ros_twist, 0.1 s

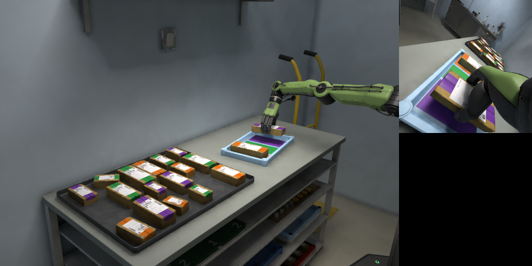R 171 -741 836, 4 -3 -100, 92 40 2, 64, tips 15 7 124, 21 86 125, 4 87 126, -13 87 122. Base. Camera 1479 473 1438, -54 -77 -34, -82 57 2

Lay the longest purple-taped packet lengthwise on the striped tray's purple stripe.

twist: {linear: {x: 0.000, y: 0.000, z: -0.093}, angular: {x: -0.09, y: 0.06, z: 0.01}}
gripper: {position: 0.050}
thumb: {thumb_x: 0.000, thumb_y: 0.000, thumb_z: 0.000}
index: {index_x: 0.000, index_y: 0.000, index_z: 0.000}
middle: {middle_x: 0.000, middle_y: 0.000, middle_z: 0.000}
ring: {ring_x: 0.000, ring_y: 0.000, ring_z: 0.000}
cmd_vel: {linear: {x: 0.000, y: 0.000}, angular: {z: 0.00}}
